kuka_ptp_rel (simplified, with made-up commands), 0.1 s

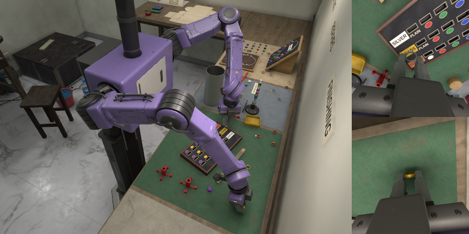R joints 114 -7 11 83 -26 -21 42, 592 -134 35, 27 1 -96, 4 -100 0, 20. L joints 119 49 41 124 -69 -69 26, 400 200 112, 0 0 -100, -87 -50 0, 20. Torso joints 799. Base. Camera 563 -606 930, -34 62 -70, 88 47 -1

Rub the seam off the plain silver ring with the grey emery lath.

R: PTP_REL {A1 -0.49, A2 -0.12, A3 -0.14, A4 -0.35, A5 -0.06, A6 0.19, A7 0.00}
R: GRIP(0.0)
L: GRIP(0.4)
